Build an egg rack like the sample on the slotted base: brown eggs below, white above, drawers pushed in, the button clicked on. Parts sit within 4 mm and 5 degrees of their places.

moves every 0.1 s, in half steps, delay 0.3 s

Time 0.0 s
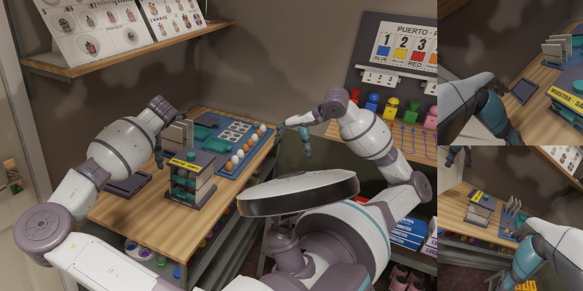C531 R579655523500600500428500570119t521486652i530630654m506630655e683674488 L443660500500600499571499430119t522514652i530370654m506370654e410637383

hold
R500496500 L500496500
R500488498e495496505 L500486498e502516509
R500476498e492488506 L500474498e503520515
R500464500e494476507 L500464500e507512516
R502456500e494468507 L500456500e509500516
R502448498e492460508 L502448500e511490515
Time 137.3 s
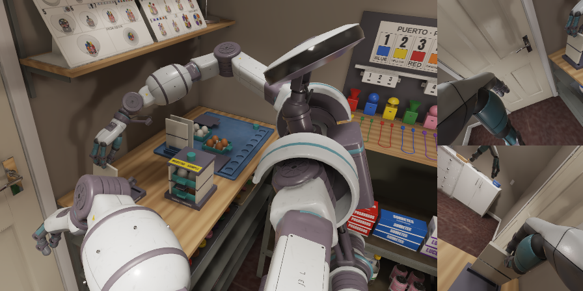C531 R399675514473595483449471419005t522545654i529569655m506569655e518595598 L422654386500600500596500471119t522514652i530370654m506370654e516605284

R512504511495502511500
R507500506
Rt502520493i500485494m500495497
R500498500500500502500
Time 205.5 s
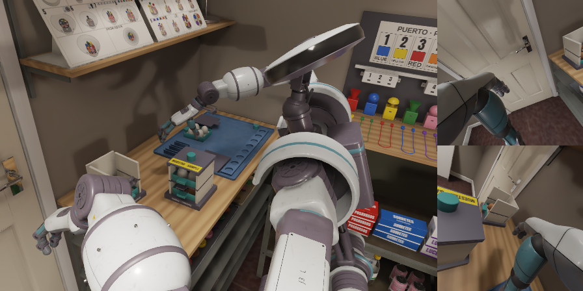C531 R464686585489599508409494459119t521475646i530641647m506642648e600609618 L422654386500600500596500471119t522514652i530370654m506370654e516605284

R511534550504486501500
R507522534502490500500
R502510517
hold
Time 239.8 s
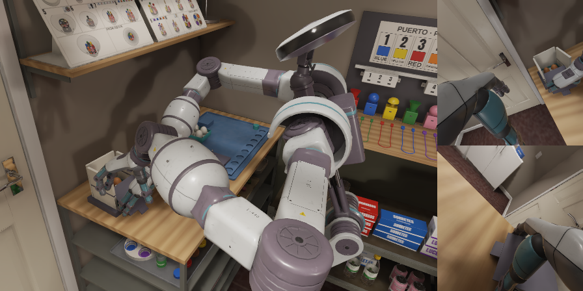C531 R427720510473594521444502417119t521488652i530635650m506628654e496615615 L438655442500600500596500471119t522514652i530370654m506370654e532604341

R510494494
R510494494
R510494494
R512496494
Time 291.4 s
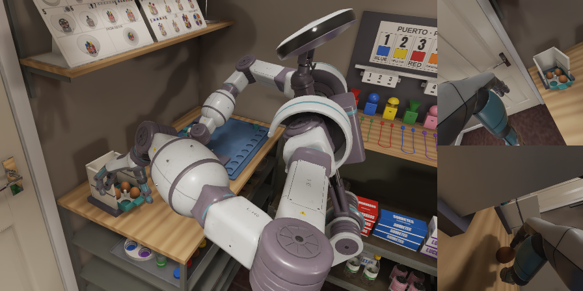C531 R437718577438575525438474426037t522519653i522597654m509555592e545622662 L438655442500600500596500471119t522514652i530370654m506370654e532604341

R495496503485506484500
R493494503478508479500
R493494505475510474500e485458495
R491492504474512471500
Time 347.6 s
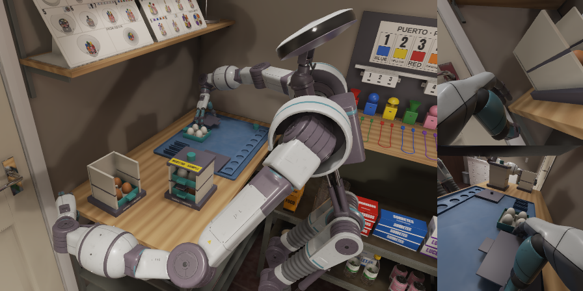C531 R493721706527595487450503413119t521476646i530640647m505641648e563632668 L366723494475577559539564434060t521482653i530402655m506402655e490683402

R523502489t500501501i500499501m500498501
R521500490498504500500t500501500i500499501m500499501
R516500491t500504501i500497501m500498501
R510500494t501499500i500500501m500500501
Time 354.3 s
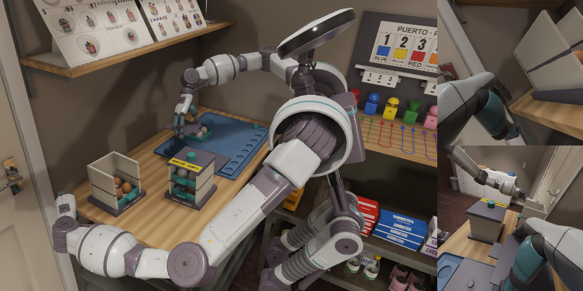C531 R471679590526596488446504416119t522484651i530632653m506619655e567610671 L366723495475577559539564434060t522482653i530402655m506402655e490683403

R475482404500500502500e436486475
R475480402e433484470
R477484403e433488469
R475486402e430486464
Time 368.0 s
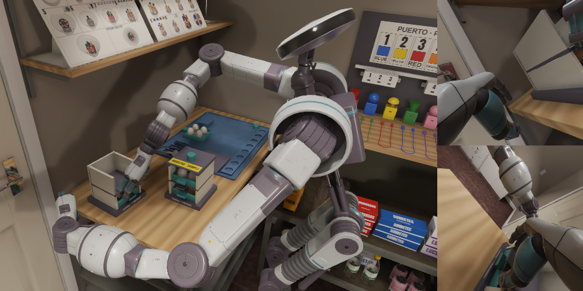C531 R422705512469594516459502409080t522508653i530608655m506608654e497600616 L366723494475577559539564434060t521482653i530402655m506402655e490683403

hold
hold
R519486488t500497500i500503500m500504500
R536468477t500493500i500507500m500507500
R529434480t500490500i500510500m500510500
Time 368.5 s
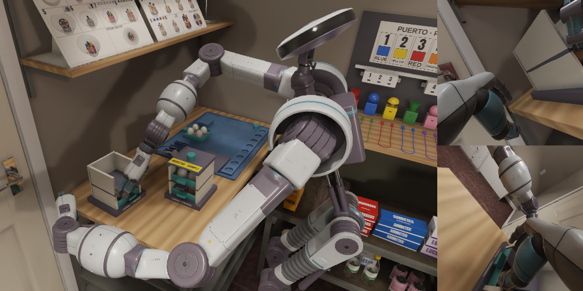C531 R421705512469594516459502409080t522508653i530608655m506608654e497600616 L366723494475577559539564434060t521482653i530402655m506402655e490683403

R514406491t500489500i500511500m500511500
R502390498t500489500i500509500m500511500e516412502
R503394507500498498500t500490499i500507500m500511500e522406503
R510418537501490496500t500490497i500510497m500510498e535424524
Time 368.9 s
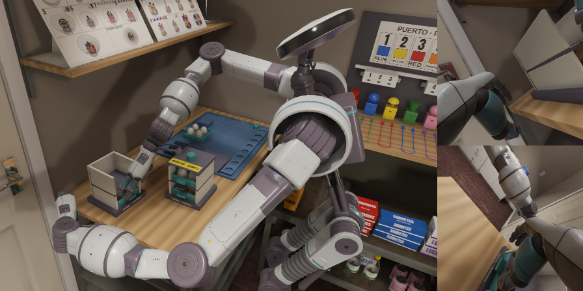C531 R426695509468594516459502409097t522499653i530617655m506617655e499593618 L366723494475577559539564434060t522482653i530402655m506402655e490683403

R521446570501482494500t500490496i500511496m500510497
R527474598502476492500t500488494i500512494m500511495
R529490609502472492500t500487493i500511493m500511493
R531502609502472490500t501489493i500511492m500511492
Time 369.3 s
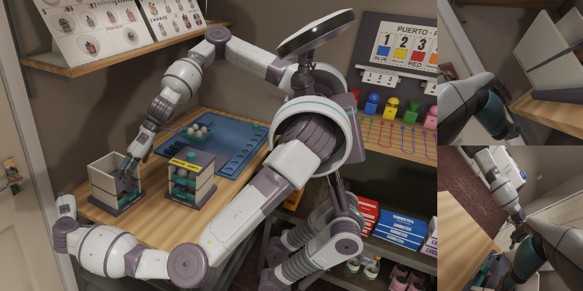C531 R428676513469594515464503407119t522486652i530629653m506631654e506578623 L366723494475576559539564434060t521482653i530402655m506402655e490683403

R531508607502472490500t497490494i500512492m500511492e565562586
R531512607502472490500t499491493i500511491m500511492e563562576
R531516607504472491500t500494495i500507494e563556567
R531522607504472491500e557552556
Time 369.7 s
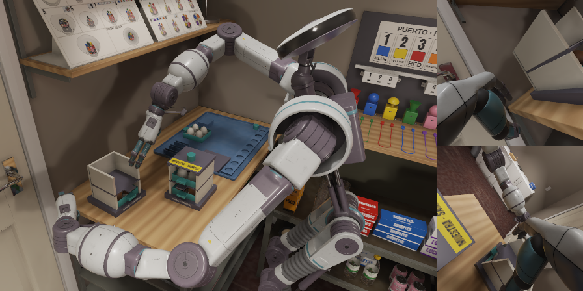C531 R435674535471595510483505402119t522472644i530644644m506645645e520585641 L366723495475577559539564434060t521482653i530402655m506402655e490683403

R531524607502472490500t501498498e553546547
R531528607502472490500e550540540
R529530607504472491500e544534532
R531532606504474491500e541528528
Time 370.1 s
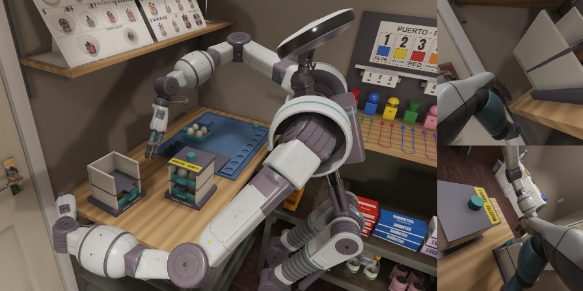C531 R441677557474596506504507400119t522464638i530653637m506654639e532596654 L366723494475577559539564434060t521482653i530402655m506402655e490683402

R531532606504474491500e534526522
R530532605504472491500e532522520
R530532605504472491500e529520517
R531532606504474491500e526518514
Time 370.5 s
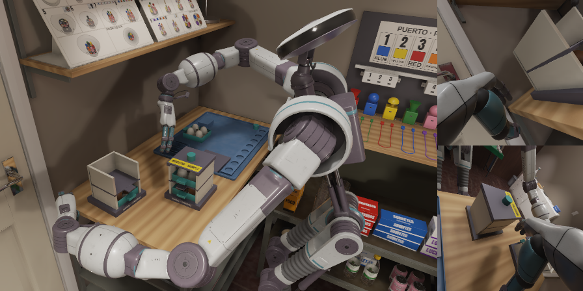C531 R449683581478598502526508404119t522462637i530653637m506654638e542603660 L366723494475577559539564434060t521482653i530402655m506402655e490683403

R531532606506474491500e522514511
R531532606506472491500e515508507
R532534604504472491500e513510507
R531532606504472491500e515514507
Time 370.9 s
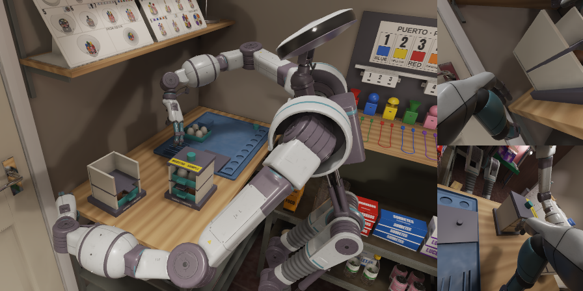C531 R455688602483598500545508411119t522462637i530653637m506654638e548606664 L366723494475577559539564434060t521482653i530402655m506402655e490683403

R531530606504472491500e509512504
R532530604506472491500e506506501
R532530604506472493500e504504501
R531534606506472493500e502508500
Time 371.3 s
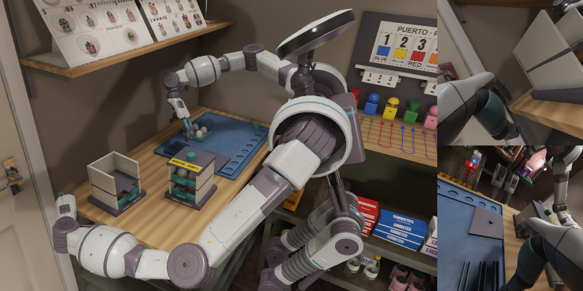C531 R461694621487599498561506421119t522462637i530653637m506654638e551609665 L366723494475577559539564434060t521482653i530402655m506402655e490683402

R531534606504474491500e500512500
R531532606504474491500e496512499
R532530604506472491500e496510499
R530526595506474493500e494508499
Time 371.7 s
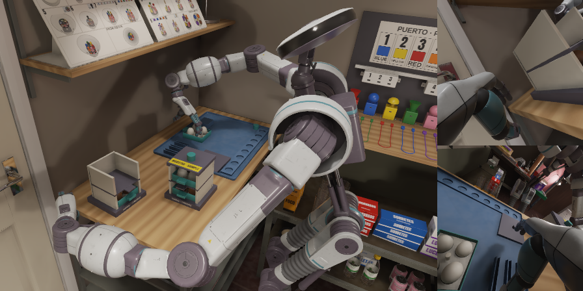C531 R468700642492600497576505435119t522462637i530653637m506654638e552610666 L366723494475577559539564434060t521482653i530402655m506402655e490683403

R527524582506478493500e495508497
R519518562505484495500e495504497
R513514542505488497500
R508510520
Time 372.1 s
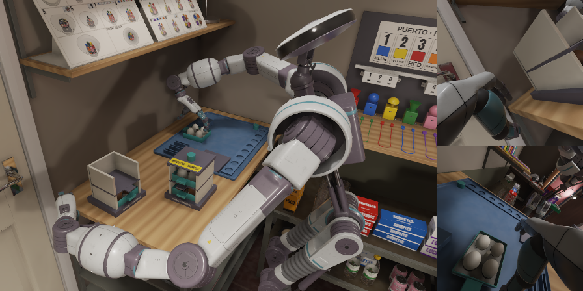C531 R474705662497600497587501450119t522462637i530653637m506654638e552613666 L366723495475577559539564434060t521482653i530402655m506402655e490683402

R502504509
hold
hold
R502522500500502498500
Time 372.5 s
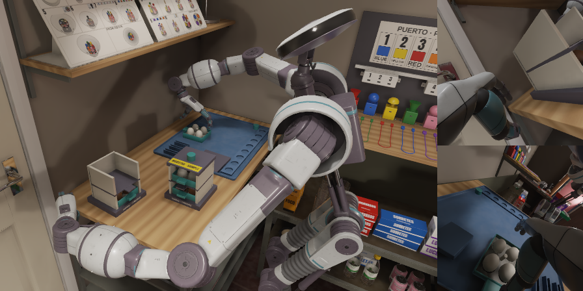C531 R476707669499600499590501456119t522462637i530653637m506654638e551613665 L366723495475577559539564434060t521482653i530402655m506402655e490683403

R502542500500504498500
R502552500
R498546500
R500540500e487512493
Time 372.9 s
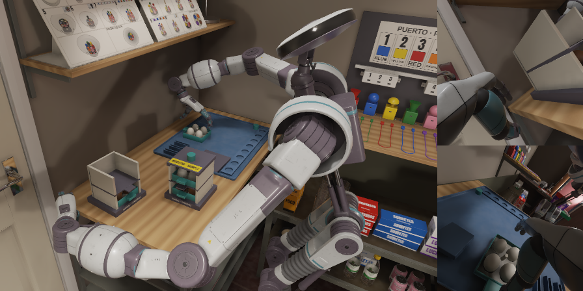C531 R476710670500600499590500456119t522462637i530653637m506654638e550615665 L366723494475577559539564434060t521482653i530402655m506402655e490683403

R500532500e489508493
R500518500e490506498
R500508498500500498500e498506498
R500500500
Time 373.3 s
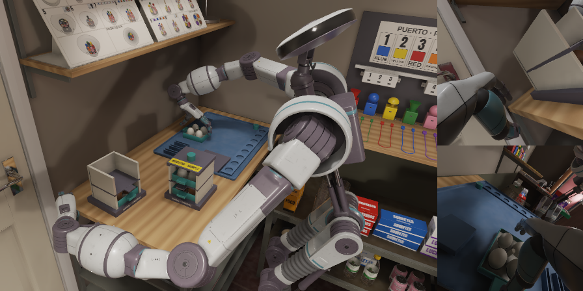C531 R476720670500600499589500455119t522462637i530653637m506654638e548619663 L366723494475577559539564434060t521482653i530402655m506402655e490683403

hold
hold
Rt500501502i500499501m500497502
Rt500506504i500495504m500494504
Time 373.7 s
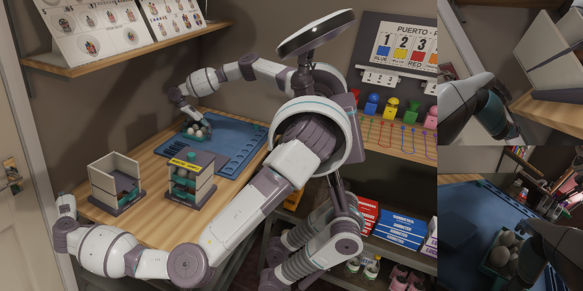C531 R476721670501600500589499455119t522462637i530653637m506654638e547620663 L366723494475577559539564434060t521482653i530402655m506402655e490683403

Rm500494504
Ri500495504m500495504
Ri500496504m500496504
Ri500496504m500496504
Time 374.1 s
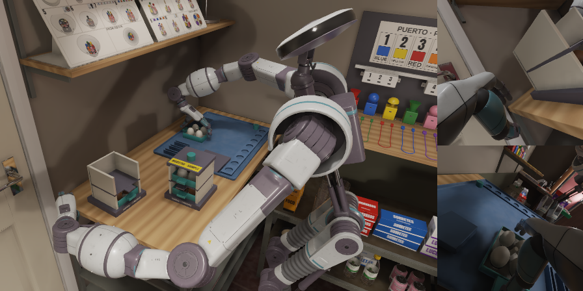C531 R476721670501600500589499455119t522465639i530650640m506649641e547620663 L366723494475577559539564434060t521482653i530402655m506402655e490683403

Rt500498500i500495504m500495504
Rt500495497i500494504m500494504
Ri500498501m500499500
Rt500502501i500496502m500498500
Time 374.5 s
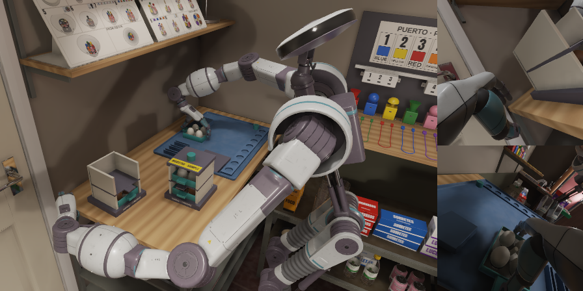C531 R476721670501600500589499455119t522468641i530644645m506644647e547620663 L366723494475577559539564434060t521482653i530402655m506402655e490683403

Rt500511506i500492503m500496500
Rt500518509i500486504m500493501
Rt500517507i500486504m500493501
Rt500518507i500483506m500490503
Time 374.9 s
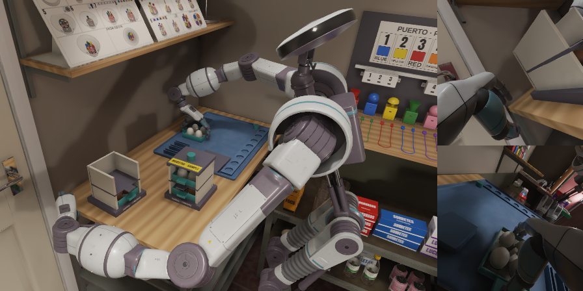C531 R476721670501600500589499455119t522467641i530641647m506641648e547620663 L366723494475577559539564434060t521482653i530402655m506402655e490683403

Rt500521507i500483506m500490504
R500500500500500500500t499519506
Ri499481506m500489503
hold
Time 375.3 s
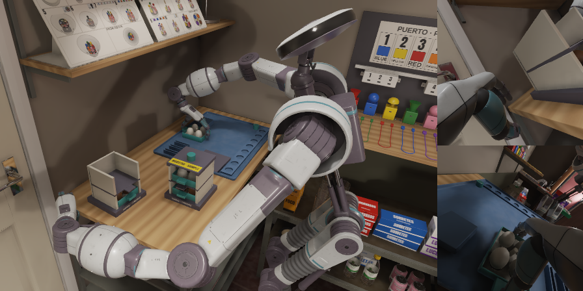C531 R476721670501600500589499455119t523472644i530639647m506639648e547620663 L366723494475577559539564434060t521482653i530402655m506402655e490683403

hold
R502490500
R500476500
R500460500
R500452500t497517505i500480506
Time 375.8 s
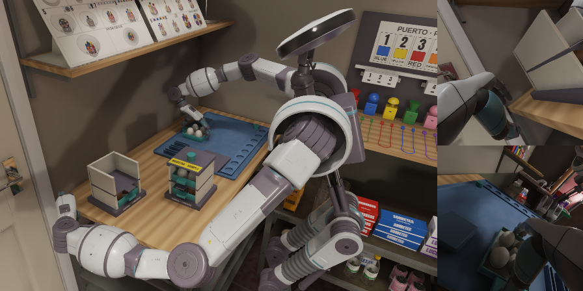C531 R477720670501600500589499455119t523473644i530640647m506640649e547620663 L366723495475577559539564434060t521482653i530402655m506402655e490683403

R500454500
R500464500e507478504
R500480500
hold
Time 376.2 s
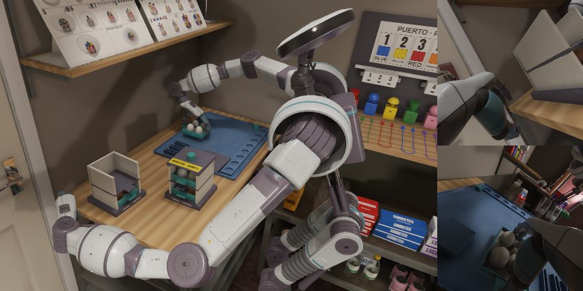C531 R476711670500600500589500455119t523473644i530640648m506640649e550616665 L366723494475577559539564434060t521482653i530402655m506402655e490683403

hold
hold
R497484485500508500500
R493470468500516500500t497516505i500479507
R489462450500526500500
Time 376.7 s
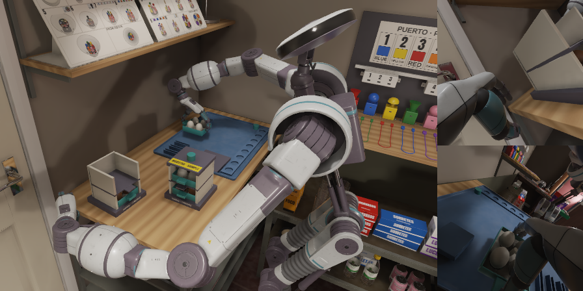C531 R476710670500600500589500455119t522473644i530640648m506640649e550614665 L366723495475577559539564434060t521482653i530402655m506402655e490683403

R485466437500534500500
R485470431500538500500e513486505
R485470431498538500500e511486505
R485470431498538500500e515488505
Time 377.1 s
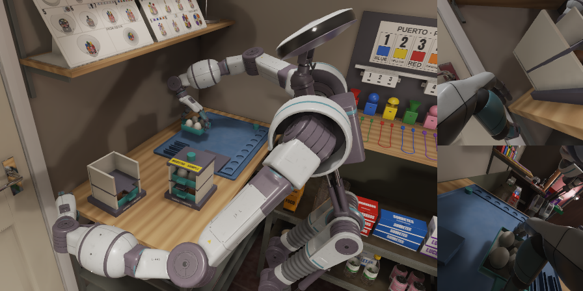C531 R474704660500600501580500440119t522473644i530640648m506640649e552613666 L366723494475577559539564434060t521482653i530402655m506402655e490683403

R485470431498538500500e519492506
R485470431498538502500e519492508
R485468431498538502500e519490508
R485470429498540502500t499515504i499478506e519490508
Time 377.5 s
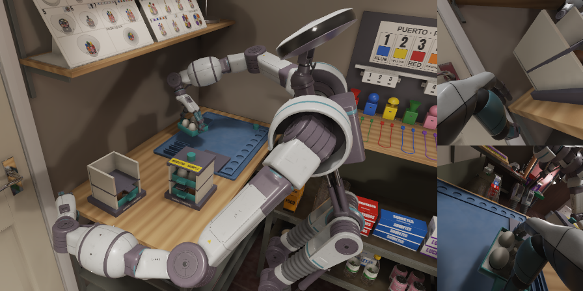C531 R471699648501600501563500423119t522473644i530640648m506640649e555610667 L366723495475577559539564434060t521482653i530402655m506402655e490683403

R485468431498540502500e519486506
R485470431498538502500
R485470431498538502500
R485472429498538502500
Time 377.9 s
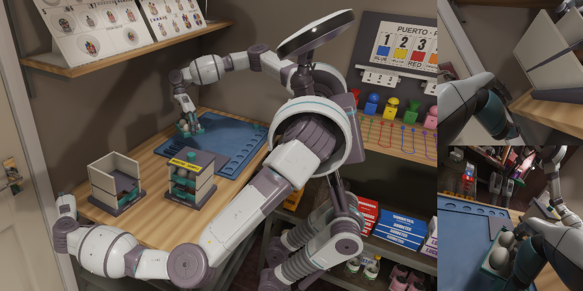C531 R468693633501600501539501408119t522473644i530640648m506640649e558607668 L366723495475577559539564434060t521482653i530402655m506402655e490683403

R485470431498538502500e515486505
R485468431498538502500e513482505
R485468429498538502500e508480502
R483468429498538502500
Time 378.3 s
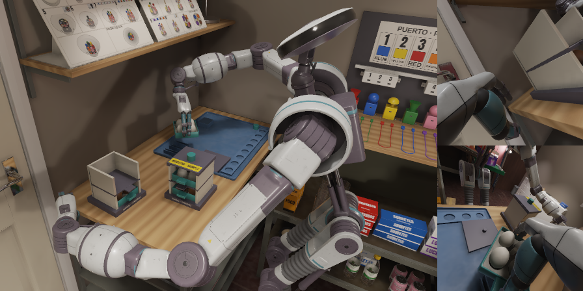C531 R465687619501600501513501401119t523473644i530640648m506640649e561605669 L366723495475577559539564434060t522482653i530402655m506402655e490683403

R483468431500538502500t497514505i499477507m501488503
R485472431500538502500
R485470431499538504500e500474498
R485468431497538503500e495466495
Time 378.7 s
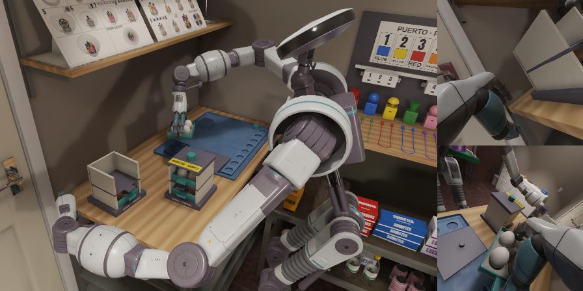C531 R462681604502600501485501401119t523473644i530640648m506640649e562601669 L366722494475576559539564434060t521482653i530402655m506402655e490682403

R485468429498538502500e488462491
R483468429500538502500e482458488
R485470429500538502500e475452482
R485472429500538502500e472448477
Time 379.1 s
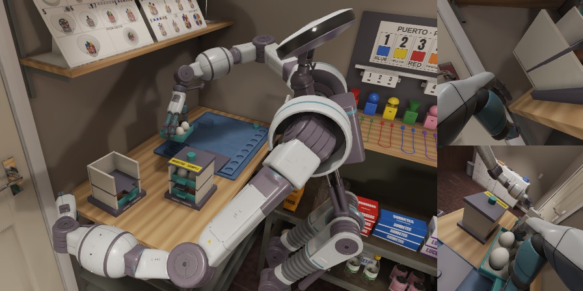C531 R458674588502600501456501410119t522472644i530639648m506639650e560594668 L366723495475577559539564434060t521482653i530402655m506402655e490683402

R485478431500536502500e467444474
R485484429500536502500e458438466
R485490429500538502500
R483492429500538502500
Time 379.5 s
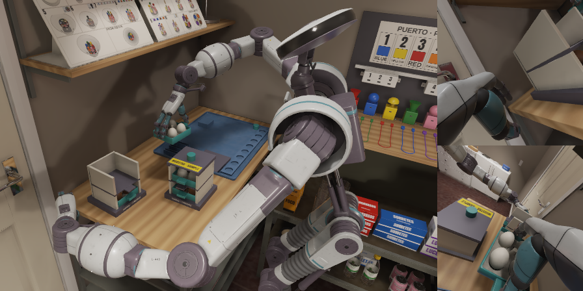C531 R456670576502600501435502424119t522472644i530639648m507639650e554583663 L366723495475577559539564434060t522482653i530402655m506402655e490683403

R485496429500538502500t499515504m500489502
R485496429500536502500
R483498429502536500500e435482452
R483498429502538500500e430488447
